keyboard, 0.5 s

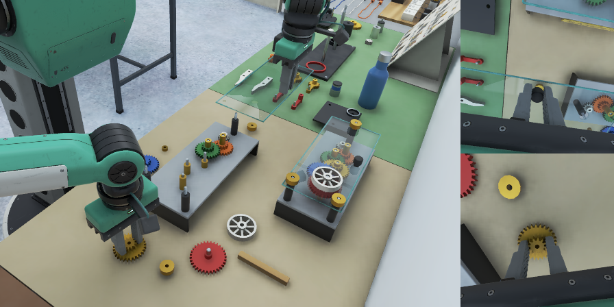R -133 584 415, 0 100 0, -67 0 -74, 25. L 171 455 780, 0 100 0, -52 0 -85, 17. Base. Camera 605, 6 65 75, 100 -9 0

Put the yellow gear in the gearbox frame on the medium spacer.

R> d1 r34 w1 x25 L> x16
